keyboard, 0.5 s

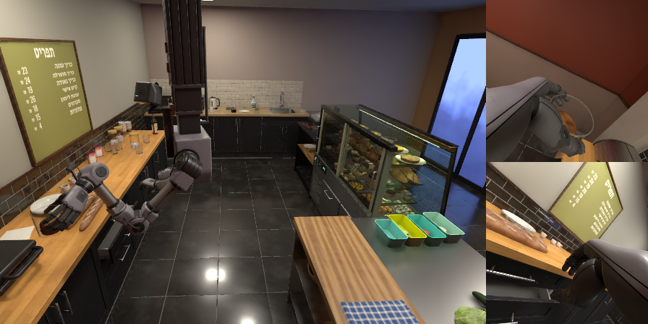R -682 944 1648, -52 82 25, -74 -58 35, 35, tips 15 22 124, 23 71 125, 5 71 125, -13 71 122, -33 72 109. L -664 551 773, -73 50 -46, -53 0 85, 78, tips 15 0 124, 25 -92 126, 5 -93 125, -15 -91 122, -36 -86 109. Base. Camera 1287, 1 39 92, 100 -2 0

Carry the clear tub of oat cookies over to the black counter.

R> f45 L> f45 x14
